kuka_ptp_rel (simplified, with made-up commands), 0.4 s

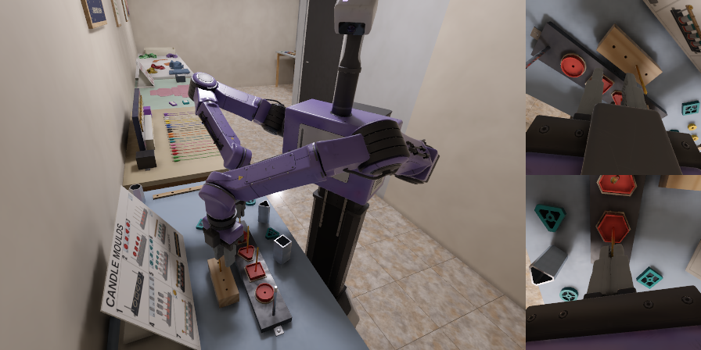R joints 127 50 46 136 76 75 -24, 350 -164 140, 1 2 -100, 98 -20 0, 4. L joints 119 -2 49 73 -24 -77 80, 532 -30 177, 0 0 -100, 6 -100 0, 27. Torso joints 767. Base. Camera 826 343 718, -65 -55 -52, -66 75 3

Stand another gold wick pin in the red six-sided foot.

R: PTP_REL {A1 -0.08, A2 -0.05, A3 -0.04, A4 -0.05, A5 -0.04, A6 -0.09, A7 0.05}
R: GRIP(0.0)
L: PTP_REL {A1 -0.05, A2 -0.03, A3 0.00, A4 -0.09, A5 0.02, A6 -0.04, A7 -0.02}
